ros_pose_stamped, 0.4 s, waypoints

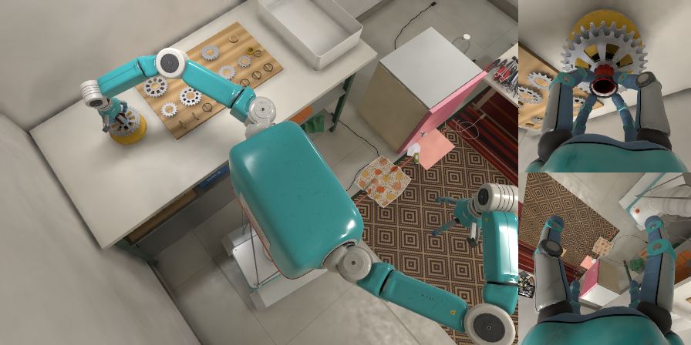R 375 -305 282, 0 0 -100, 0 100 0, 126, tips 0 -73 123, 72 0 123, 0 72 123, -72 0 123. L -365 644 109, 10 18 -98, -94 -29 -15, 38, tips 0 25 123, 27 0 123, 0 -26 123, -25 0 123. Base. Camera -237 -268 1332, 17 33 -93, 87 -49 -1
right_pose: {position: {x: 0.3751, y: -0.3046, z: 0.2825}, orientation: {x: -0.001, y: -1.000, z: -0.001, w: 0.000}}
right_gripper: {position: 0.1261}
right_thumb: {thumb_x: 0.0000, thumb_y: -0.0726, thumb_z: 0.1232}
right_index: {index_x: 0.0724, index_y: 0.0000, index_z: 0.1233}
right_middle: {middle_x: 0.0000, middle_y: 0.0724, middle_z: 0.1233}
right_ring: {ring_x: -0.0724, ring_y: 0.0000, ring_z: 0.1233}
left_pose: {position: {x: -0.3652, y: 0.6439, z: 0.1087}, orientation: {x: -0.804, y: 0.586, z: 0.010, w: 0.102}}
left_gripper: {position: 0.0379}
left_thumb: {thumb_x: 0.0000, thumb_y: 0.0254, thumb_z: 0.1228}
left_index: {index_x: 0.0270, index_y: 0.0000, index_z: 0.1231}
left_middle: {middle_x: 0.0000, middle_y: -0.0259, middle_z: 0.1231}
left_ring: {ring_x: -0.0251, ring_y: 0.0000, ring_z: 0.1229}
base: {forward: 0.0000, left: 0.0000, turn_left: 0.000}

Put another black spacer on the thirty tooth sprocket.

right_pose: {position: {x: 0.3750, y: -0.3044, z: 0.2825}, orientation: {x: 0.000, y: -1.000, z: 0.000, w: 0.002}}
left_pose: {position: {x: -0.3640, y: 0.6463, z: 0.1070}, orientation: {x: -0.808, y: 0.588, z: -0.003, w: 0.025}}
left_gripper: {position: 0.0229}
left_thumb: {thumb_x: 0.0000, thumb_y: 0.0234, thumb_z: 0.1221}
left_index: {index_x: 0.0241, index_y: 0.0020, index_z: 0.1222}
left_middle: {middle_x: 0.0000, middle_y: -0.0230, middle_z: 0.1222}
left_ring: {ring_x: -0.0231, ring_y: 0.0000, ring_z: 0.1218}
base: {forward: -0.0009, left: 0.0000, turn_left: 0.001}
